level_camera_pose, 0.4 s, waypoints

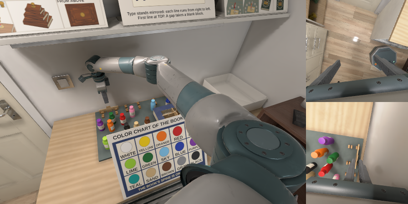R -295 576 656, -3 100 8, -34 -9 94, 13. L -654 366 -200, 0 100 0, 71 0 71, 128. Base. Head -45 42. Camera 698, 0 67 74, 100 0 0
R426644414497600508466491594013 L337592200500600500571500571128 B500500500 E500500

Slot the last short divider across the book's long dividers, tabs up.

R426661415
